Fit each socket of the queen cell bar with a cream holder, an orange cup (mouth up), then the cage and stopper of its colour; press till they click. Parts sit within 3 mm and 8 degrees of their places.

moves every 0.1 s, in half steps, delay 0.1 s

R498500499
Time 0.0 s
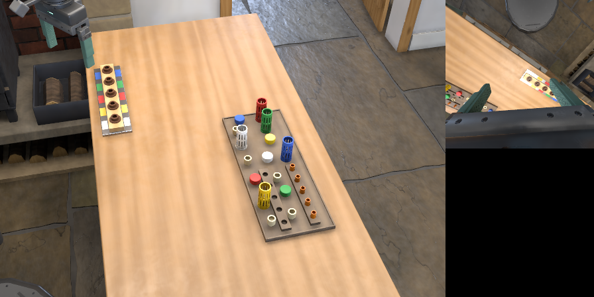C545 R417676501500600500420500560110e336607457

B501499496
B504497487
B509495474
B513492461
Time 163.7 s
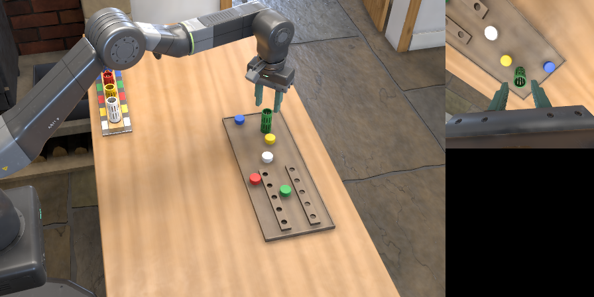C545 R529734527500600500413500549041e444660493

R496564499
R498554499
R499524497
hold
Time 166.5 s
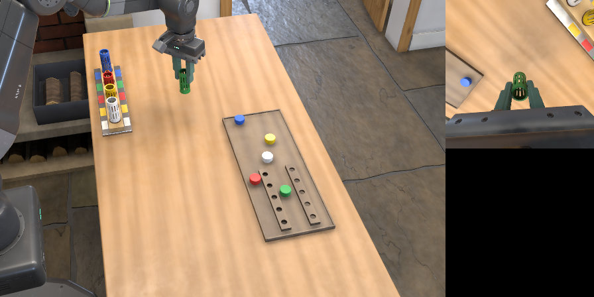C545 R471729550500600500413500549026e407630496

R398488538
R398490538
R399490536
R399492536
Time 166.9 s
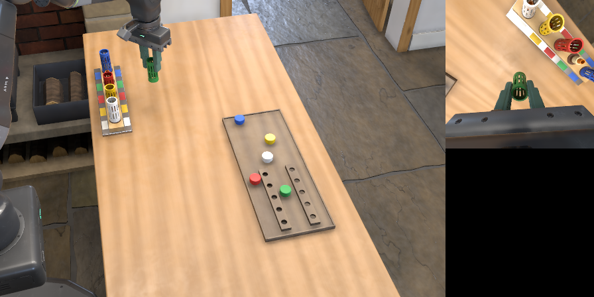C545 R448727559500600500413501549026e395625497

R398494538
R403500535
R413504532
R434512524
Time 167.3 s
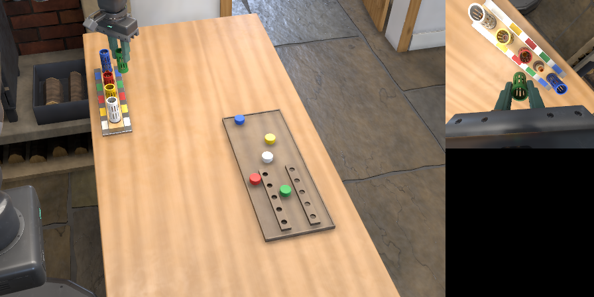C545 R427727568500600500413501549026e384623499

R456516514
R479510506
R494502500
hold
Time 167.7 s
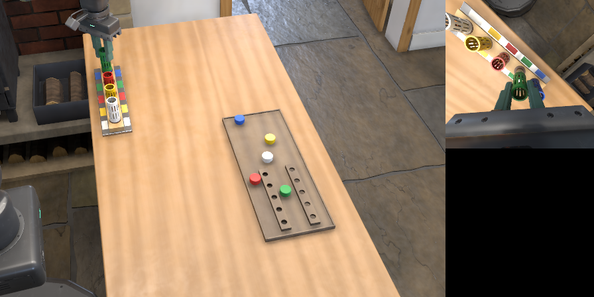C545 R416729572500600500413500549026e380624501

hold
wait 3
R501500498
hold
R501498498
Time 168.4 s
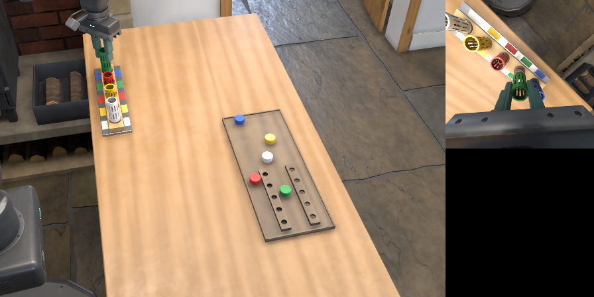C545 R416730572500600500413500549026e380624501

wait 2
R501514498
R501528498
R499530496
R499524497
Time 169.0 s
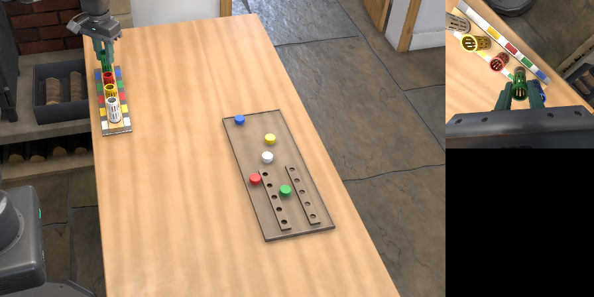C545 R417733572500600500413500549026e381625502

R499518497
R499516497
R499514497
R501512498
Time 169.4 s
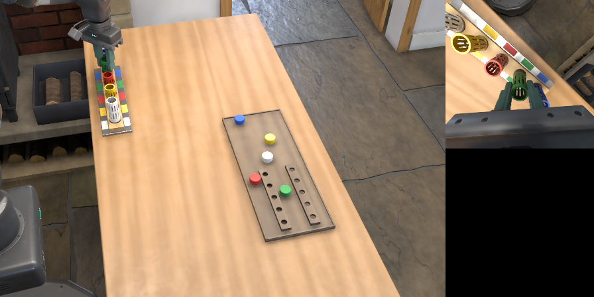C545 R416737572500600500413500549026e381626504

R501510498
R501510498
R501510498
R501516498
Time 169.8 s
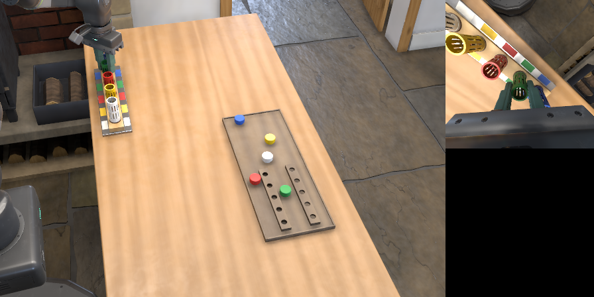C545 R416740572500600500413500549026e382627506

R501522498
R501528498
R501528498
hold
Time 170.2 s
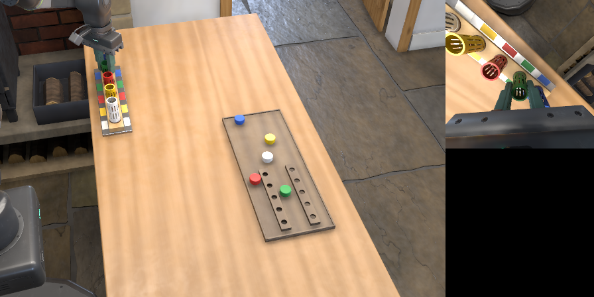C545 R416740572500600500413500549026e382628506

hold
R501516498500500500515
R501506498
R501502498
hold
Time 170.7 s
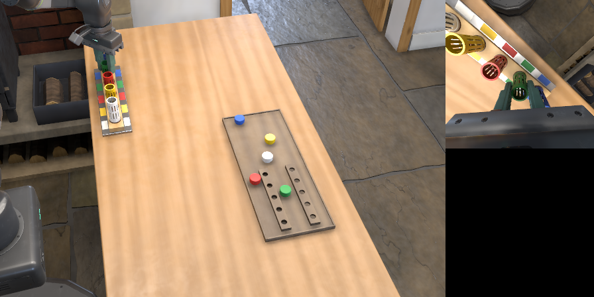C545 R416741572500600500413500549037e382628506

hold
hold
hold
hold
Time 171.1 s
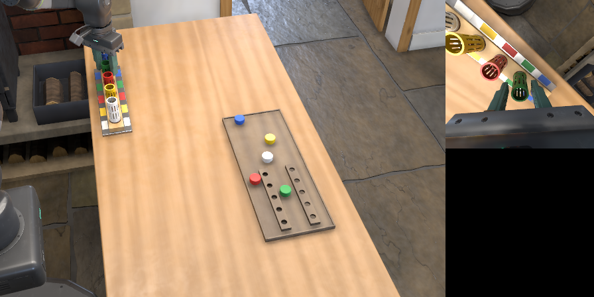C545 R417741572500600500413500549041e382628506

R499476497
R501452496
R508428494
R521420488
